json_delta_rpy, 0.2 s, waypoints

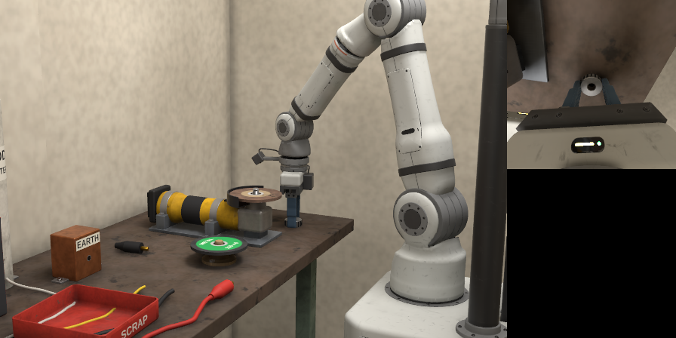R 413 -128 855, 0 0 -100, 26 -97 0, 39. Camera -270 1374 1313, 46 -87 -20, -89 -47 0

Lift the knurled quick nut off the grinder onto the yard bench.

{"arm": {"position": {"x": 0.1, "y": -0.1, "z": -0.2}, "rotation": {"roll": 0.0, "pitch": 0.0, "yaw": 0.1}, "grip": 0.47}}
